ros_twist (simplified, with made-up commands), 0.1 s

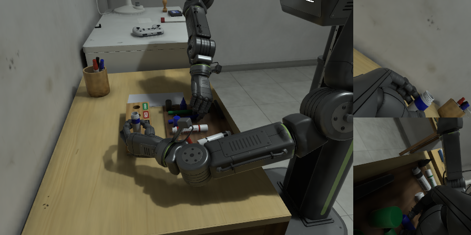R 391 21 772, 34 5 -94, -14 99 0, 11, tips 13 23 105, 13 56 105, 5 37 63, -8 34 55, -18 33 50. L 574 129 829, 11 -99 -4, -99 -11 0, 16, tips 14 -25 105, 20 -53 105, 5 -54 106, -9 -36 47, -18 -35 42. Base. Camera 555 682 1195, -13 -83 -54, -99 16 -1

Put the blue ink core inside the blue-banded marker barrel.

right_twist: {linear: {x: 0.000, y: 0.000, z: 0.000}, angular: {x: 0.00, y: 0.00, z: 0.00}}
right_gripper: {position: 0.009}
right_thumb: {thumb_x: 0.000, thumb_y: 0.032, thumb_z: 0.000}
right_index: {index_x: 0.006, index_y: -0.032, index_z: 0.000}
right_middle: {middle_x: 0.000, middle_y: 0.000, middle_z: 0.000}
right_ring: {ring_x: 0.000, ring_y: 0.000, ring_z: 0.000}
right_little: {little_x: 0.000, little_y: 0.000, little_z: 0.000}
left_twist: {linear: {x: 0.000, y: 0.000, z: 0.000}, angular: {x: 0.00, y: 0.00, z: 0.00}}
left_gripper: {position: 0.001}
left_thumb: {thumb_x: -0.006, thumb_y: 0.025, thumb_z: 0.010}
left_index: {index_x: 0.005, index_y: -0.016, index_z: 0.004}
left_middle: {middle_x: -0.004, middle_y: -0.007, middle_z: 0.009}
left_ring: {ring_x: 0.000, ring_y: 0.000, ring_z: 0.000}
left_little: {little_x: 0.000, little_y: 0.000, little_z: 0.000}
cmd_vel: {linear: {x: 0.000, y: 0.000}, angular: {z: 0.00}}
